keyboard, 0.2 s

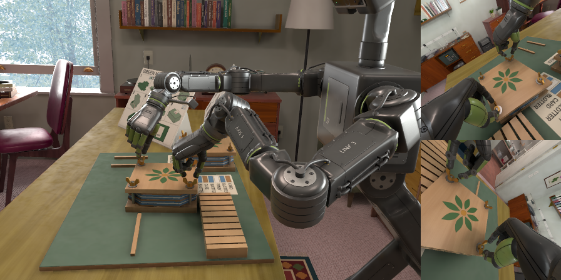R -194 386 1071, -26 96 9, -31 0 -95, 8, tips 15 30 125, 15 63 125, 7 44 74, -10 40 66, -22 39 59. L -44 388 921, 2 97 22, 100 0 -10, 7, tips 15 -31 125, 15 -63 125, 6 -44 75, -10 -40 66, -21 -39 59. Base. Camera 508, 1 31 95, 100 -2 0

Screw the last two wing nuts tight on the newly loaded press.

R> d1 w1 q19 j3 x1 L> d1 f1 i4 q19 j1 x1
